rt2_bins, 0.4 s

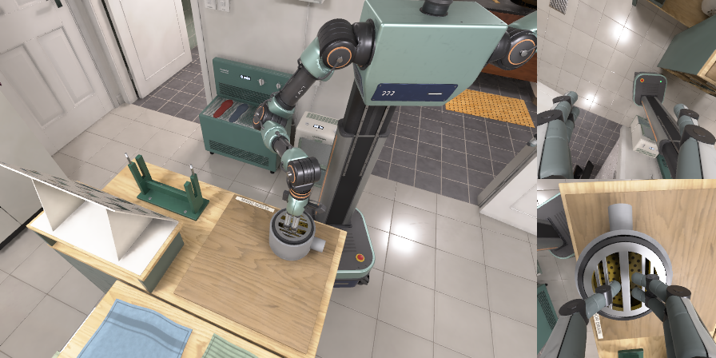R 355 -336 133, 4 -3 -100, 92 -40 5, 15, tips 0 -17 146, 12 15 147, -12 14 147. L 315 326 446, 0 0 -100, 0 -100 0, 126, tips 0 75 145, 12 -74 147, -12 -74 147. Camera 845 -447 915, -65 3 -76, 2 100 2

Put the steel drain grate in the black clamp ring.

0 141 123 157 115 90 129 143 128 112 127 128 147 128 128 147 128 128 128 128 128 128 128 0 128 128 128 128 128 128 128 128 128
